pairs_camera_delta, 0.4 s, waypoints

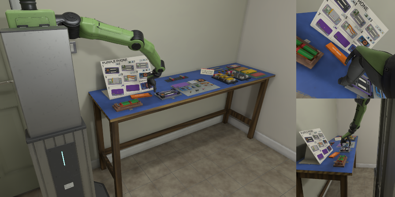R 28 -72 1568, 7 90 44, -47 -35 81, 43, tips 15 7 124, 15 86 126, 7 44 74, -10 40 66. Base. Camera 722, 1 -90 -44

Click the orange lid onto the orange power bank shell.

position x=+1 y=+0 z=-2 rotation rx=+0.2 ry=+0.1 rz=+0.0 grip=+1 thumb thumb_x=+0 thumb_y=+0 thumb_z=+0 index index_x=+0 index_y=+0 index_z=+0 middle middle_x=+0 middle_y=+0 middle_z=+0 ring ring_x=+0 ring_y=+0 ring_z=+0 | base forward=+86 left=+0 turn_left=-0.4
